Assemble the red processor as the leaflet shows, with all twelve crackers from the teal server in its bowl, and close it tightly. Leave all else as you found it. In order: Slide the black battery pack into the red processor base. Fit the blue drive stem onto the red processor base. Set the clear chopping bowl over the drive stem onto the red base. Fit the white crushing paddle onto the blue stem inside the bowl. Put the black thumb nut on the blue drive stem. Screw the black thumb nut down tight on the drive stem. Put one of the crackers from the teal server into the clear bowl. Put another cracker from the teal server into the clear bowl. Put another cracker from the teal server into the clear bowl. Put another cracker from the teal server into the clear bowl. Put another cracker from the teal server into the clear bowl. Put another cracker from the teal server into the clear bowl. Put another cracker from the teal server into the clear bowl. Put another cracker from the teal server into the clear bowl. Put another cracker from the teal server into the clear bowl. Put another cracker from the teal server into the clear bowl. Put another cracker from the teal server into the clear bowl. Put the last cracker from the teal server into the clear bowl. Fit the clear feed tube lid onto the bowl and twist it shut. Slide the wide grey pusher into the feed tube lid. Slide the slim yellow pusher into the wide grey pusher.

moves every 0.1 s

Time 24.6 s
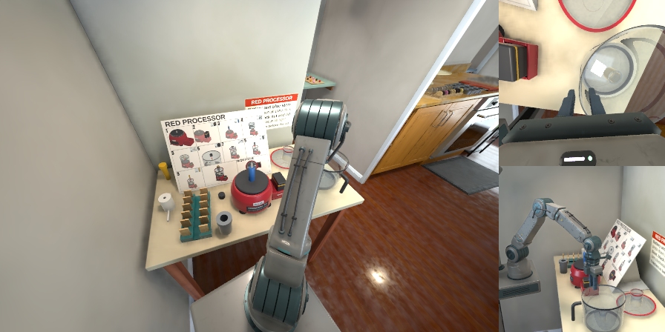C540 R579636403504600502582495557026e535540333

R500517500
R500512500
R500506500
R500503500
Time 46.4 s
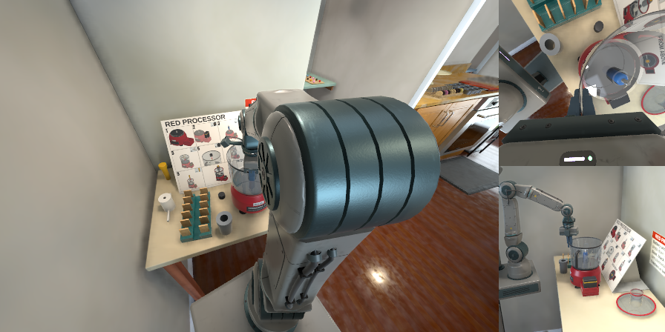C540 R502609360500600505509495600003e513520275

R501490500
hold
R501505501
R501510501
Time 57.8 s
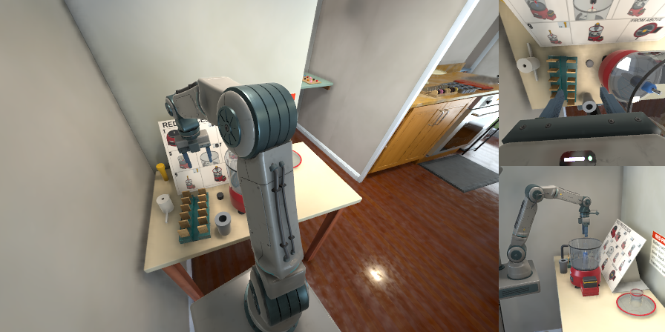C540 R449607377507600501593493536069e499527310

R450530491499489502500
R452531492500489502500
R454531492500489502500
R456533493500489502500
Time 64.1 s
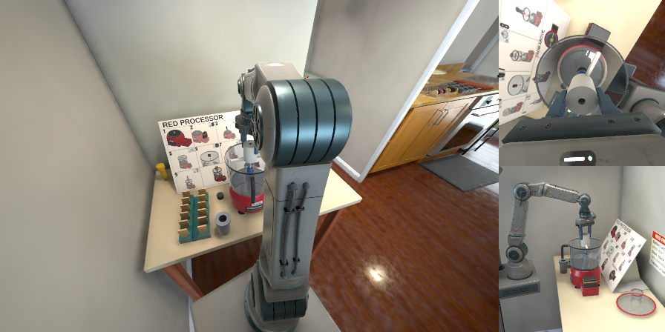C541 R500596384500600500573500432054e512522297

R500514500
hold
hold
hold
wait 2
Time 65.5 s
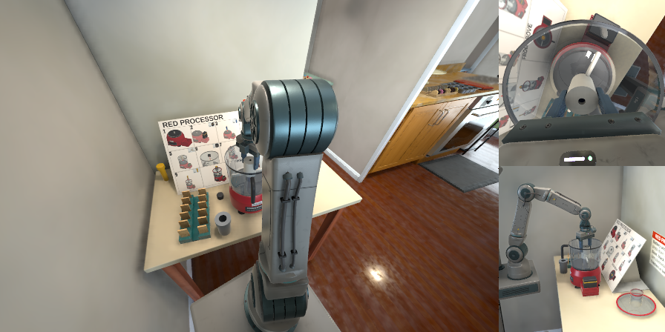C540 R500616384500600500573500432054e511523303

R500516500
R500511500
R500505500
hold
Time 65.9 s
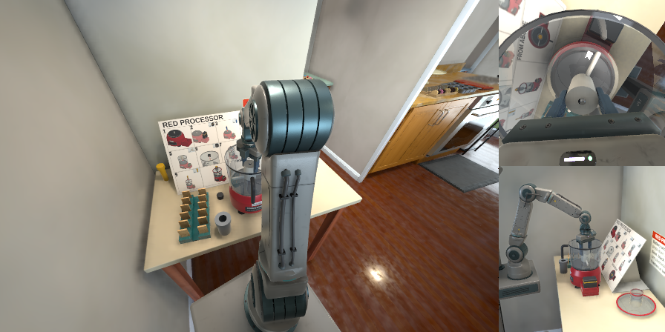C540 R500620384500600500573500432054e511524305

hold
R500500500
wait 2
R500504500
R500508500
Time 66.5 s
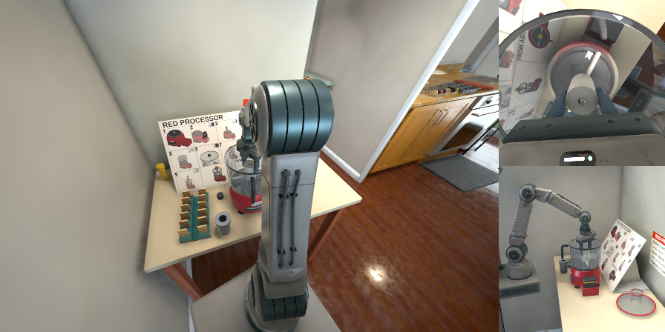C540 R500620384500600500573500432054e511524305

R500509500
R500507500
R500504500
hold
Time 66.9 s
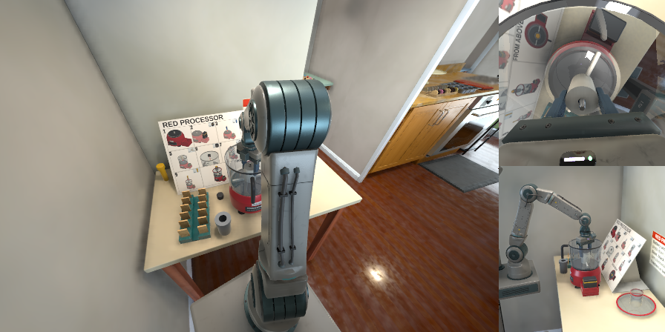C540 R500623384500600500573500432054e511524306

hold
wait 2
R500501500500500500510
hold
hold
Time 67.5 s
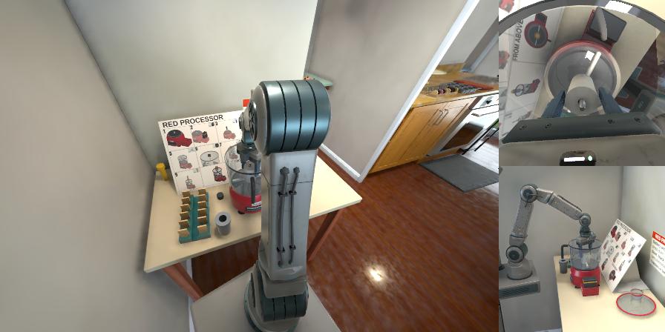C540 R500624384500600500573500432064e511524306

hold
R500500500
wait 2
R500484500
R500468500
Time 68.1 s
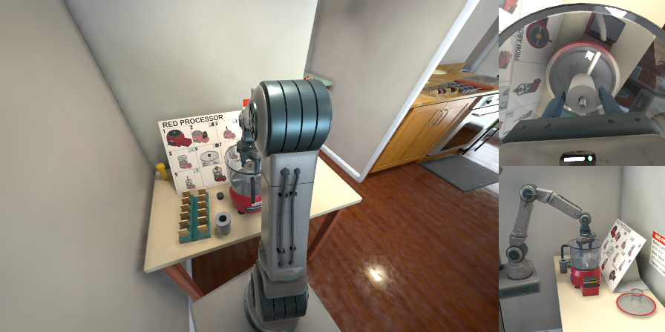C541 R500620384500600500573500432064e511524305

R500452499
R500445499
R500441500
R500443500
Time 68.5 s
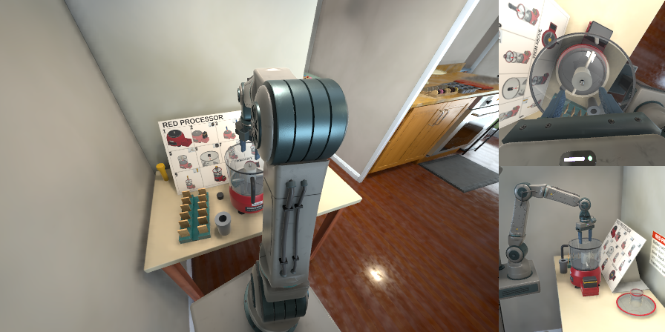C540 R500597384500600500573500432064e512522299

R499453500
R497465500
R486481500501502499500
R472493500502504498500
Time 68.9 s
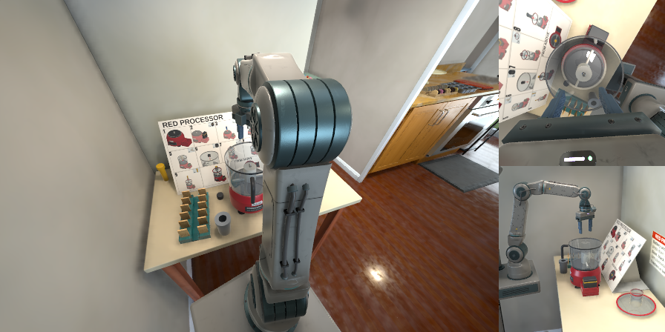C540 R496585384501600501572500431064e511522297

R456500501503505497500
R447503501503506497484
R443504501503507497500
R445506501504507496500
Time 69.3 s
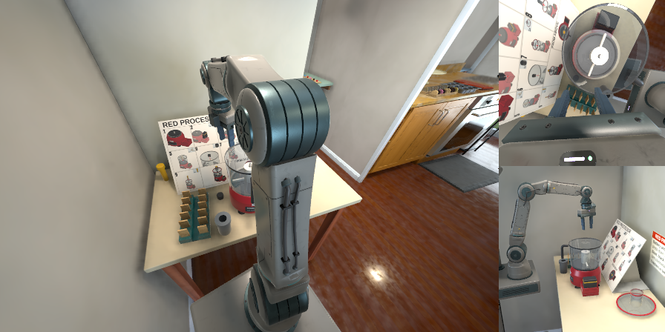C540 R476586385506600505566500424048e507523300

R454520501504507496500
R466537501503507496500
R481551501503507496500
R491557501503507496500
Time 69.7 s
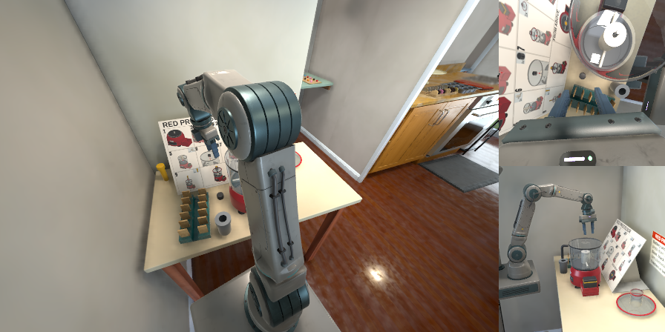C540 R463602386513599509558500418048e501525306

R498559500503507496500e493506515
R501559500503506496500
R502559501503506496500
R501559501503506497500
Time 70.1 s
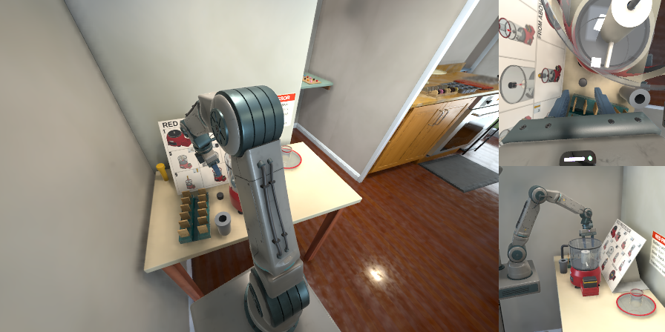C540 R463626386520597511550500413048e497528313

R500560500502504498500
R501560500
R500558500
R500553501
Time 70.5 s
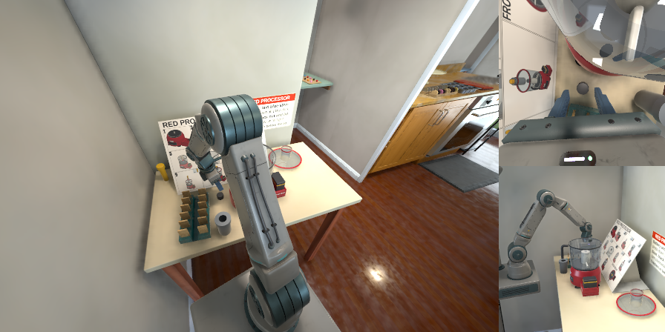C540 R464650386522597512548500412048e490535322

R500541500
R500527500
R500513500
hold
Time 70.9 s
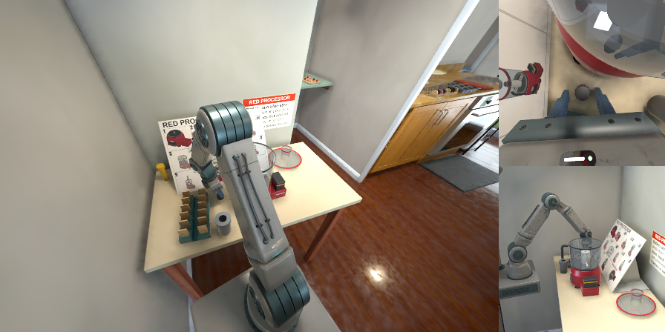C540 R463660386521597512548500412048e485540328

R500500500
hold
hold
R500508499
R499515499499500499500
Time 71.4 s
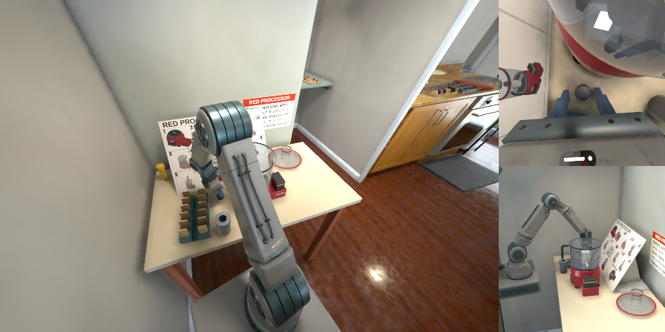C540 R463661386521597512548500412048e485540328

R499517499e496509510
R499513500500500500500
R501508500
R501505500
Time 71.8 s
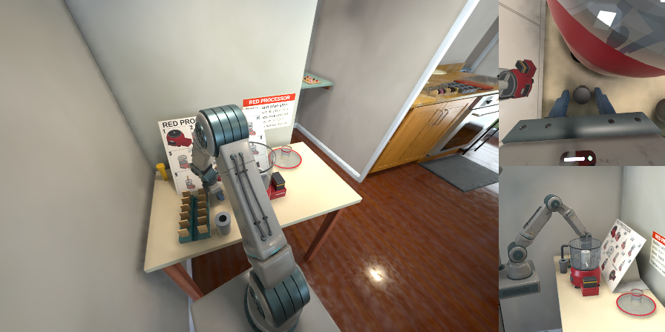C540 R463667385522597512548500412048e483543332

hold
hold
R500500500500500500460
R500500500500500500460
R500500500500500500460
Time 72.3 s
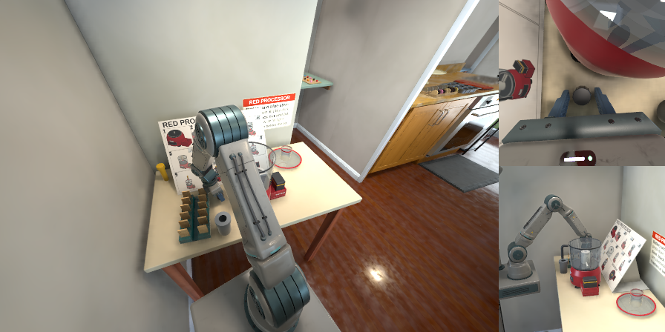C540 R463667385522597512548500412048e483543332

hold
hold
hold
R500500500500500500463
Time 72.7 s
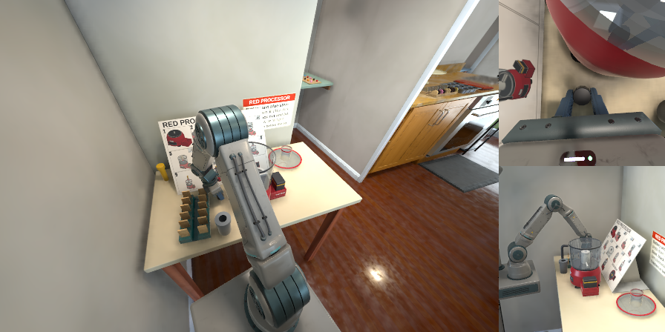C540 R463667385522597512548500412032e483543332

hold
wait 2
R500484500
R500468500
R500452499
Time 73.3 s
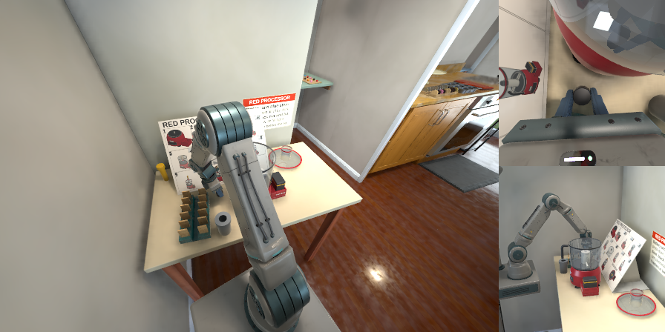C540 R463659385522597512548500412032e485540329

R501446499
R500442500
R500441500500498500500
R500441500500493500500
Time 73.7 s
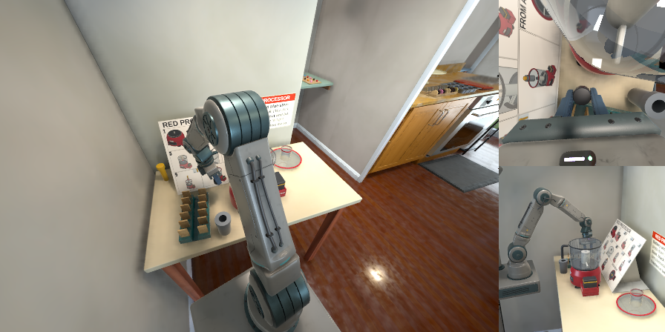C540 R463636385521597512550500413032e492532318

R500441500500488500500
R500441501500485499500
R500441501500484499500
R503441501500484500500
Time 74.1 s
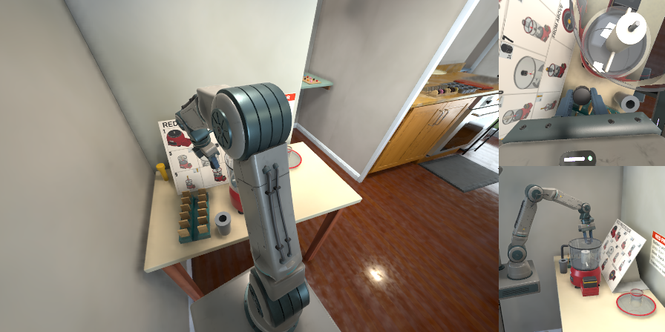C540 R463611386519597517567500426032e498526308

R507442500500484500500
R516445500500484500500
R525450500500484500500
R539461500500484500500
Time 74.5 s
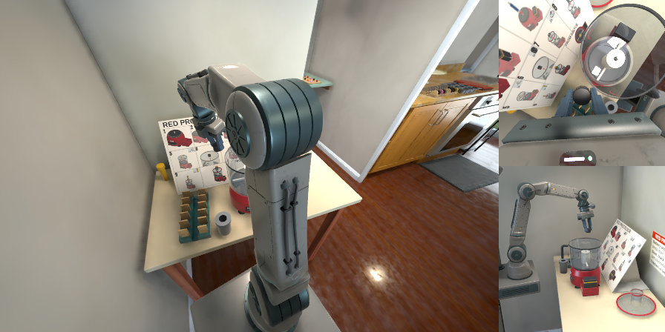C540 R471590386514597520582500443032e505522298

R549470499500484499500
R553476499500484499500
R552477500500484499500
R547480500500486500500
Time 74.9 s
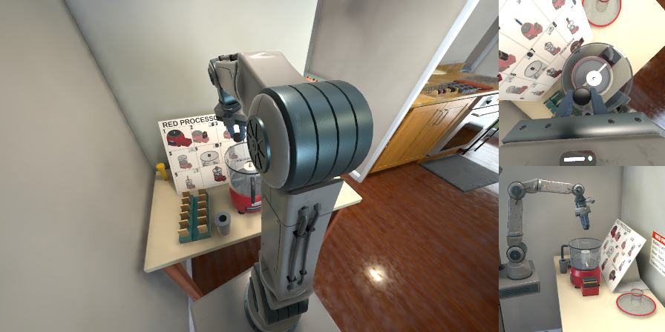C540 R492580385509597523593500463032e511520288

R539485499500488500500
R524499499500492499500
R510516500500496499500
R502535501
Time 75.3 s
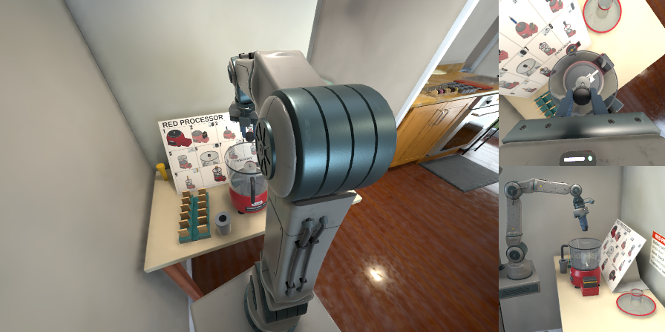C540 R500581385507597524596499472032e513520284

R500547501
R500553500
R500552500
R500541500
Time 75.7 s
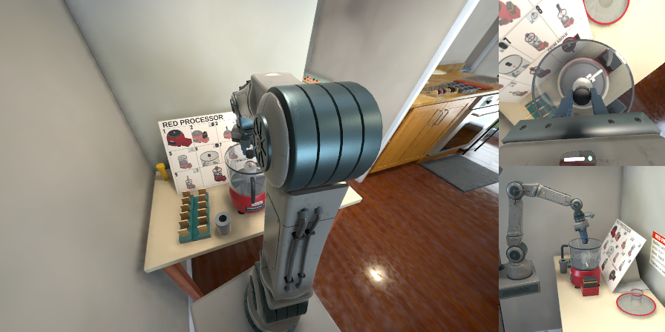C540 R500602384508597524596499472032e512520287

R500527500
R500513500
hold
R500500500
hold
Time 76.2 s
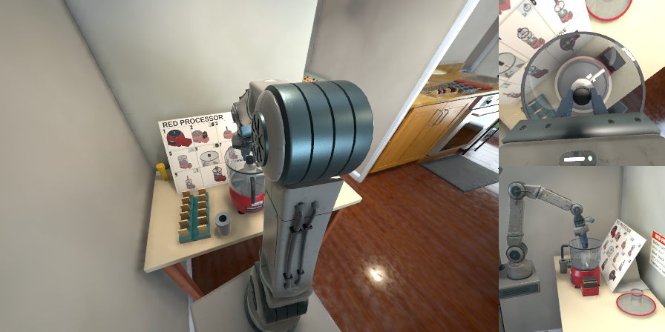C540 R500607385507597524596500472032e512520289

hold
R501507501
R501514501
R501516501
R500511500
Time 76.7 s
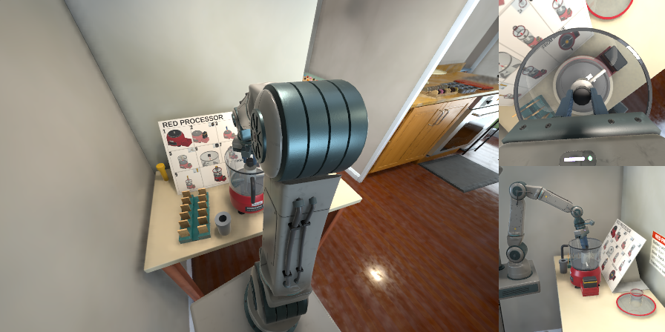C541 R501612385507597524596499472032e512521291

hold
hold
hold
R500502500500500500514
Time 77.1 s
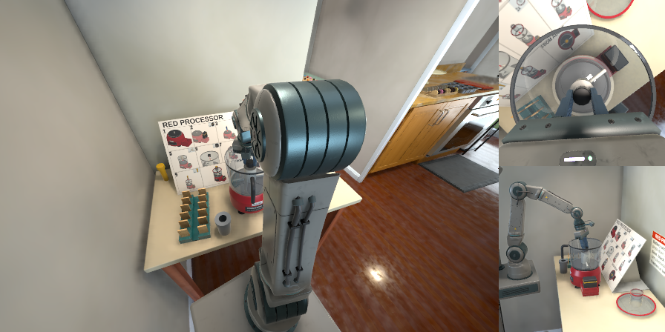C540 R501613385507597524596500472032e511521291

hold
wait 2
R500499500
hold
hold
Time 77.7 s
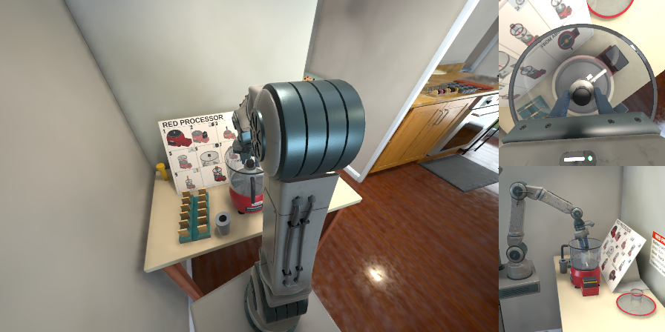C540 R501613385507597524596500472046e511521291

hold
R500499500496500501500
R500499499491500503500
R500499500487499504500
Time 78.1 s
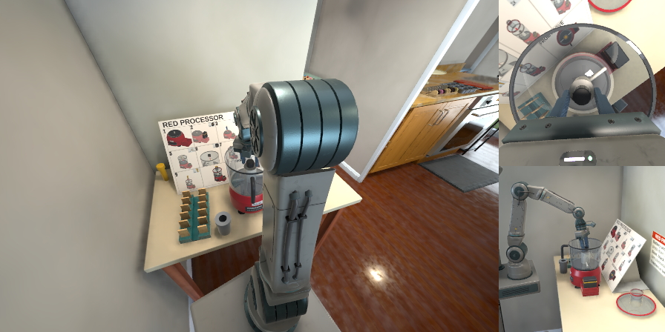C540 R501613385505599516596500472046e511521294

R500499500486499505500
R500499499487500504500
R500500499490500503500
hold
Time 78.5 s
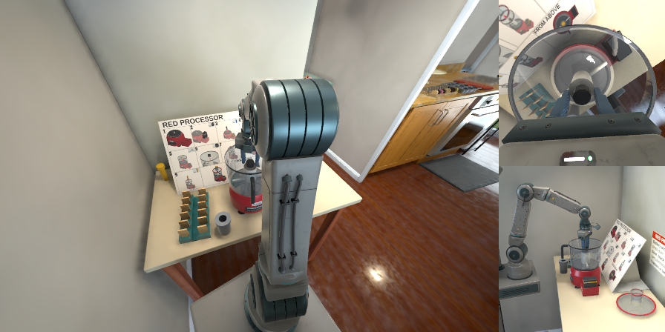C540 R500612384499600500596501472046e511523302

hold
hold
hold
hold
R500502500
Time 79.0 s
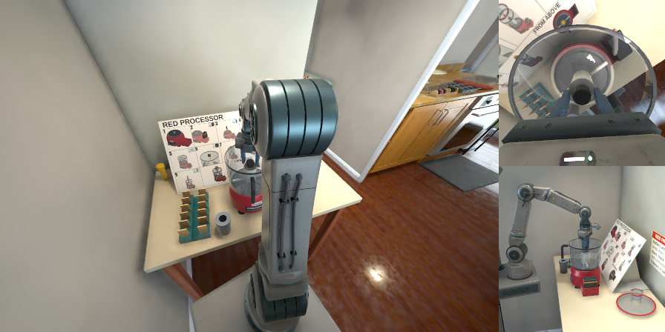C540 R500612384499600500596501472046e511523302

R500504499500500500480
hold
hold
R500500500
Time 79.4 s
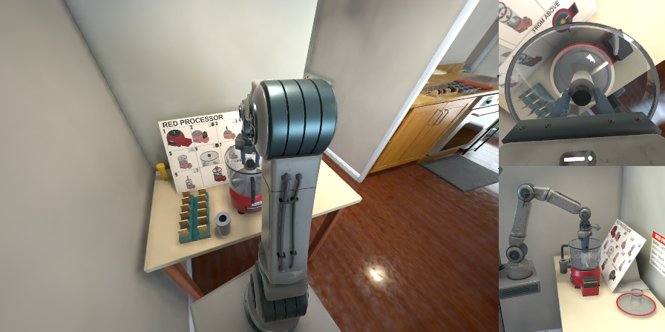C540 R500614384499600500596501472046e511523302

hold
hold
hold
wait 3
R500500500499517500500
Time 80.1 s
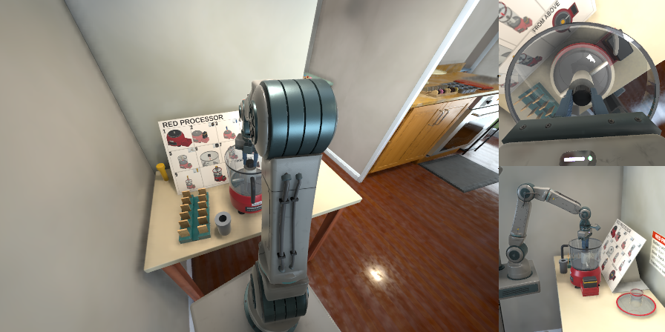C540 R500614384499600500596501472032e511523302

R500500500499534500500
R500500500499545500500
R500500500499548500500
R500500500499550501500
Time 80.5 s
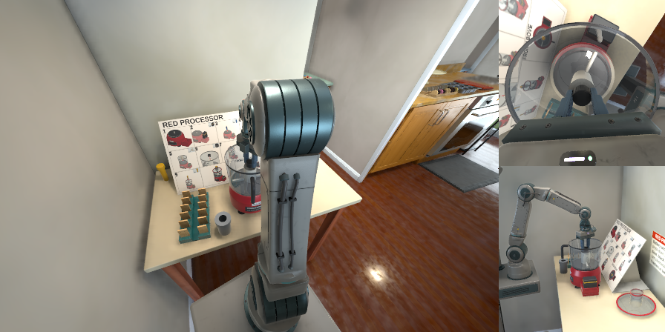C540 R500614384500600500567500426032e510523303

R500500500499550501500
R500500500499550501500
R500500500499550501500
R500500501499550501500e501500501
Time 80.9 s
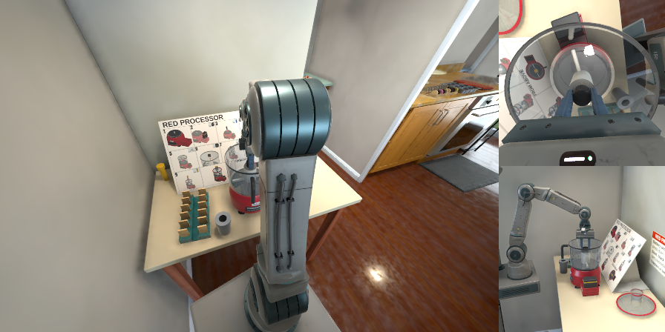C540 R501614384499600500503500400032e509523302

R500500501499550501500
R500500501499551501500
R500500501499549500500
R500500501499542500500
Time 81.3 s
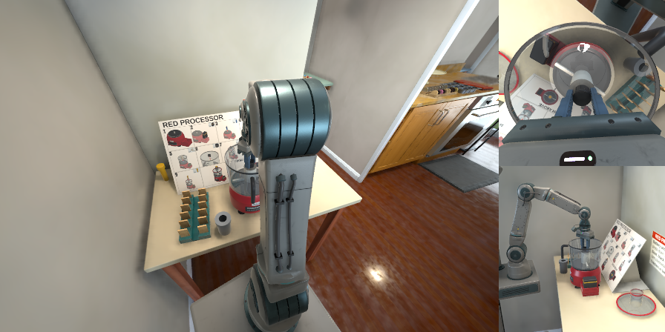C540 R500614384500600500437500422032e509523302

R500500501499532501500
R500500501500518501500
hold
hold
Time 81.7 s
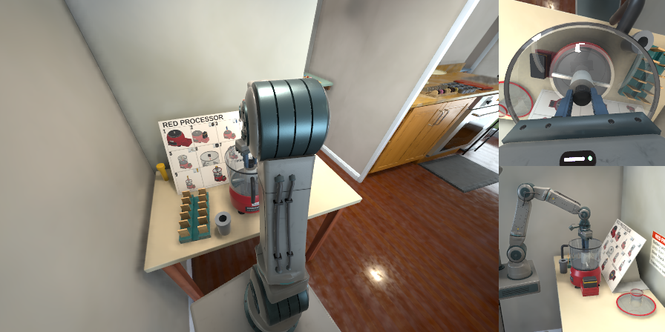C540 R500614384500600501417500444032e509523302

hold
R500500501500498501510
R500500501500493501500
R500500501500479500500
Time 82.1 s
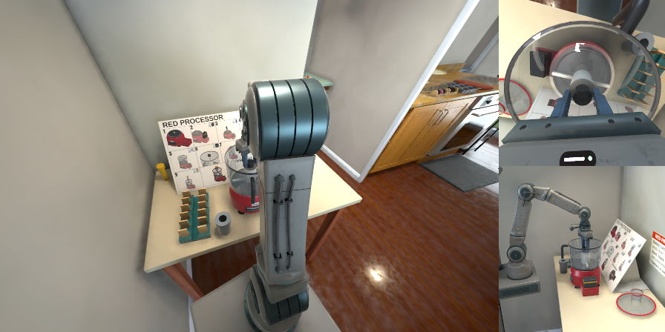C540 R500614384499600501421500439042e509523302

R500500500500465500500
R500500500500454499500
R500500500500447499500
R500500500500444499500
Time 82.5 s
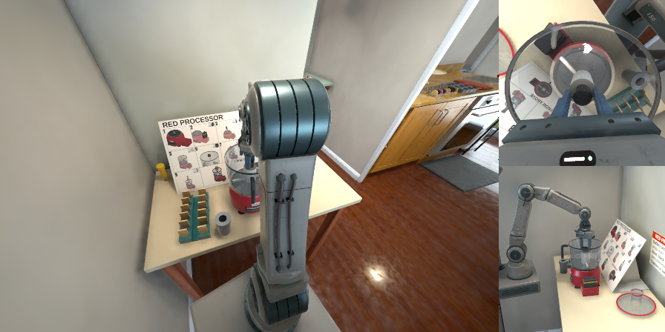C540 R500614384500600500476500403042e509523302

R500500500500443500500
R500500500500443500500
R500500500501443500500
R500500500501443499500
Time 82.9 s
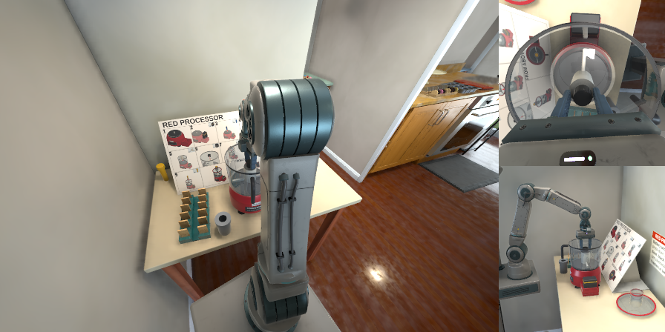C540 R500614384500600500553500415042e510523302

R501500500501443499500
R500500500500443499500
R500500500500444499500
R500500500500444499500
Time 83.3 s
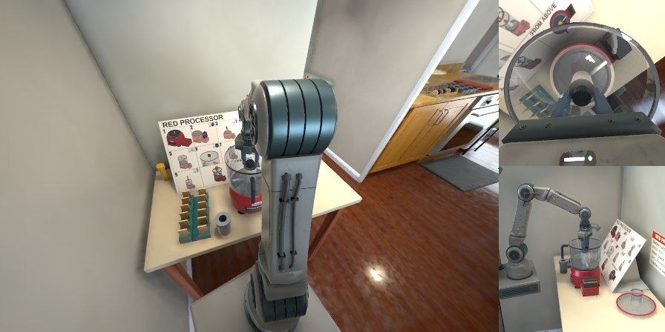C540 R500614384501600501598500478042e511523302

R500500500500443500500
R500500500500443500500
R500500500501443499500
R500500500501443499500
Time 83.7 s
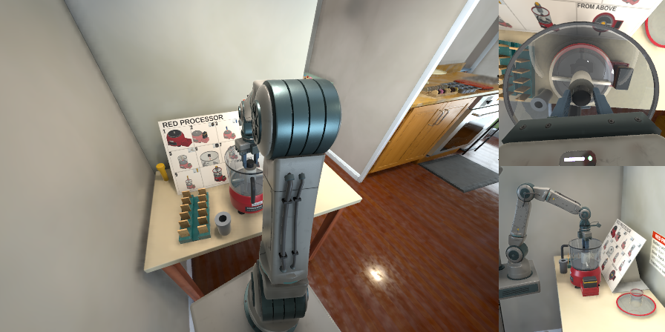C540 R500614384500600501583499555042e512523302

R500500500501443499500
R500500500500443499500
R500500500500443499500
R500499500500443500500
